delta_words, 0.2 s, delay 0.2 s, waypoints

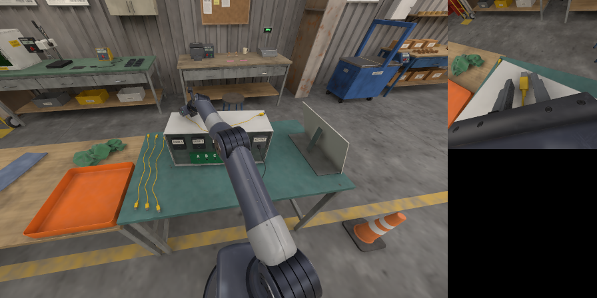R -234 467 783, -57 58 58, 71 -1 71, 33. Base. Head 0 45. Camera 760, 0 70 71, 100 0 0

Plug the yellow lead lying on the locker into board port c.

R down 11 B499501500 E505499
